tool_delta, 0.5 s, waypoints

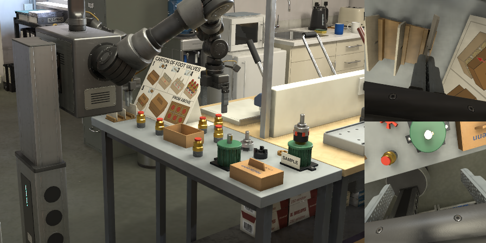R 116 523 1938, 0 100 0, 55 0 -83, 110. L -249 687 2578, 0 100 0, 80 0 60, 2. Base. Camera 754, 0 29 96, 100 -1 0

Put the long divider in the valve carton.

R500501500 L421498435501500499498 B500500500
